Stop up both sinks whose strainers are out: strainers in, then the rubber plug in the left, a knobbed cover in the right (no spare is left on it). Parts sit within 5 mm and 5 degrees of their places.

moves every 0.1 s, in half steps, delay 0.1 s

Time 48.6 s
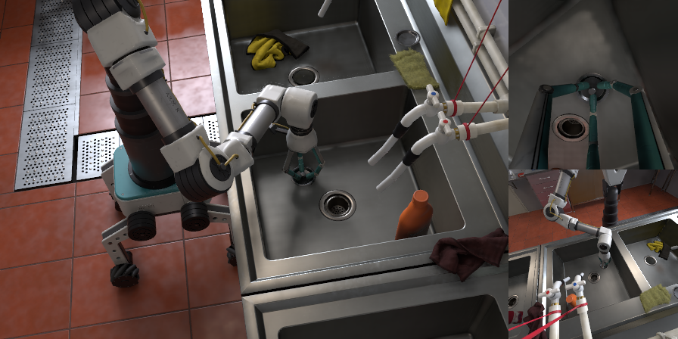C554 R506856505500600500578500562017t500485699i512508700m487507700e454755436

Rt500504500i496497500m505498500
Rt500504500i495497500m505498500
Rt500499500i495497500m500499500
Rt500502500i497499499m503498499
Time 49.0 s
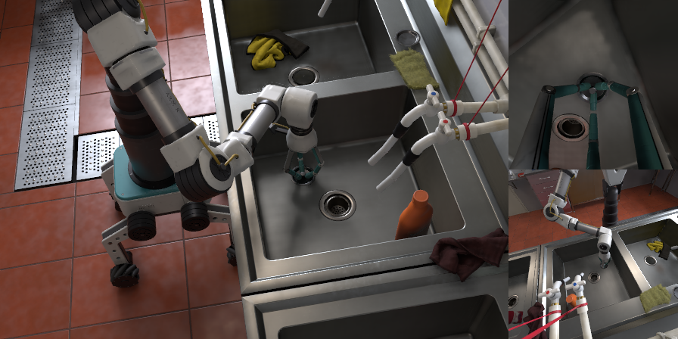C554 R506856505500600500578500562010t500487700i509505700m490506700e454755436

Rt500503499m504498498
Ri499500499
R499496502i498499499
R499490502i498498499
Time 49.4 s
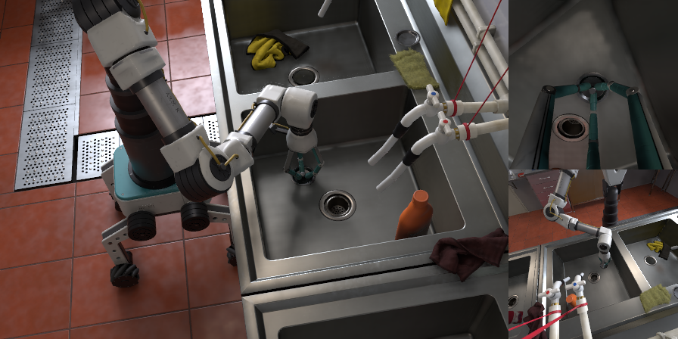C554 R506856505500600500578500562009t500488700i508505700m491506700e454755436

R499482502m503497499
R500474500
R503470495
R512466486
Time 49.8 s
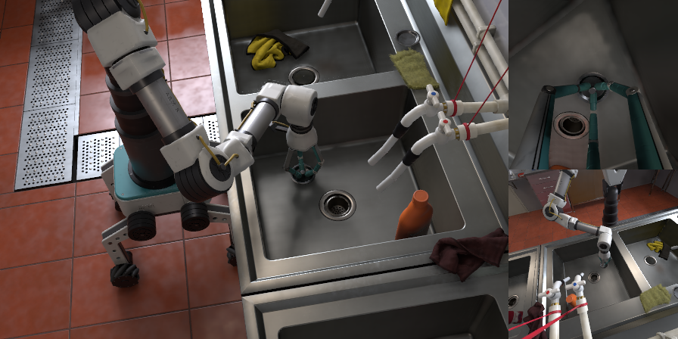C554 R506853505500600500578500562009t500488700i508504700m491506700e454753435

R525470473
R538474457e515468478
R550482443
R561488433
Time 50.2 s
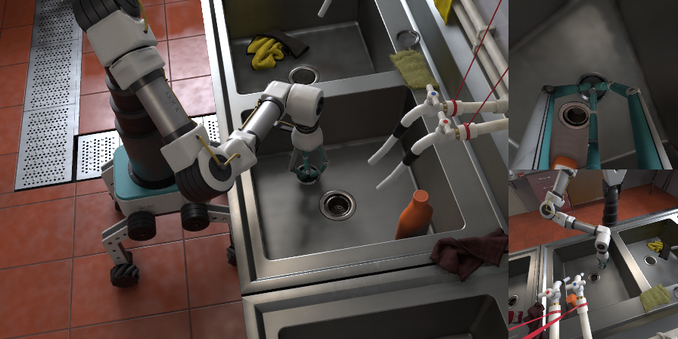C554 R511849500500600500578500562009t500488700i508504700m491506700e455751433

R565494426
R567500425
R563506430
R554512441
